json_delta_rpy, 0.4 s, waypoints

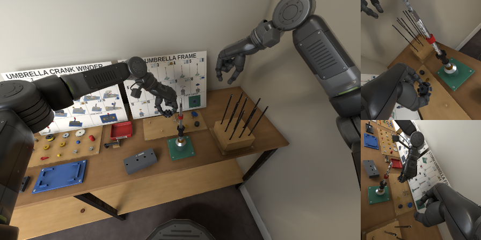R 549 -143 317, 0 0 -100, 50 86 0, 7, tips 15 31 125, 15 63 126, 6 43 74, -10 40 66, -22 39 60. L 561 65 144, 1 0 -100, -4 100 0, 20, tips 15 -22 124, 15 -69 125, 6 -45 62, -10 -42 56, -22 -42 51. Base. Head 1 44. Camera 112 1 593, 67 1 -74, 2 -100 0

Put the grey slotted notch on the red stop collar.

{"right": {"position": {"x": 0.1, "y": -0.1, "z": -0.2}, "thumb": {"thumb_x": -0.1, "thumb_y": 0.1, "thumb_z": 0.0}, "index": {"index_x": -0.1, "index_y": -0.1, "index_z": 0.0}, "middle": {"middle_x": 0.0, "middle_y": 0.0, "middle_z": 0.1}, "ring": {"ring_x": -0.1, "ring_y": -0.1, "ring_z": -0.4}, "little": {"little_x": 0.2, "little_y": 0.0, "little_z": 0.1}}, "left": {"position": {"x": -46.6, "y": -30.0, "z": 153.2}, "rotation": {"roll": -0.4, "pitch": 0.7, "yaw": 8.0}, "grip": 0.06, "thumb": {"thumb_x": 0.6, "thumb_y": -11.6, "thumb_z": -2.0}, "index": {"index_x": 1.4, "index_y": 10.7, "index_z": -2.3}, "middle": {"middle_x": 0.0, "middle_y": 0.8, "middle_z": 0.5}, "ring": {"ring_x": -0.5, "ring_y": 0.5, "ring_z": 0.6}, "little": {"little_x": 0.4, "little_y": 0.0, "little_z": -0.1}}, "base": {"forward": 0.1, "left": 0.1, "turn_left": 0.0}, "head": {"pan": -0.1, "tilt": 0.0}}
